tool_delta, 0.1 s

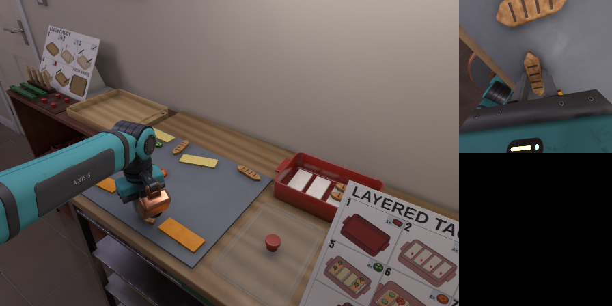R -207 596 575, 0 100 0, 80 0 60, 26. Camera 620, 2 57 82, 100 -3 0

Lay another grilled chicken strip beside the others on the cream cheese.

R497504461500500500497
